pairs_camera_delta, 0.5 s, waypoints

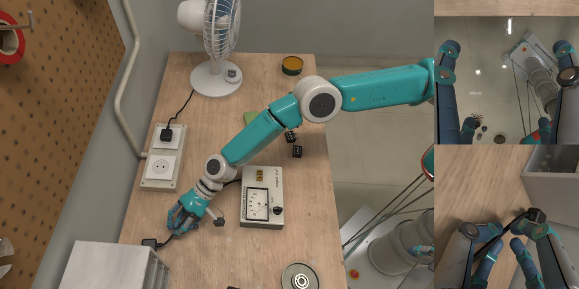R -112 232 795, -57 79 21, -81 -50 -30, 16, tips 0 -15 123, 15 0 124, 0 15 124, -15 0 124. L 405 239 488, 5 55 83, -64 -62 45, 126, tips 0 73 123, 73 0 123, 0 -73 123, -73 0 123. Camera 814, -4 -55 -83

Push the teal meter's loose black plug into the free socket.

R: position x=+0 y=+0 z=+1 grip=-16 thumb thumb_x=+0 thumb_y=+10 thumb_z=+0 index index_x=-12 index_y=+0 index_z=-1 middle middle_x=+0 middle_y=-12 middle_z=-1 ring ring_x=+11 ring_y=+0 ring_z=+0 | L: position x=+0 y=+0 z=+0 rotation rx=+0.0 ry=+0.0 rz=+0.0
